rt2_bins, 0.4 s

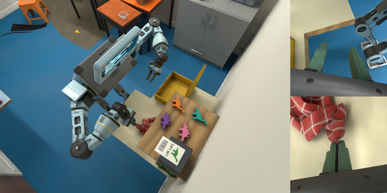R 435 -148 828, 40 8 -91, 17 -98 -1, 2. L 298 219 815, -5 -80 -60, -88 32 -35, 40. Base. Camera 742 -372 1936, -30 35 -89, 80 60 -3

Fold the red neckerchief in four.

0 128 128 128 128 128 127 255 128 128 130 128 128 128 162 128 128 128
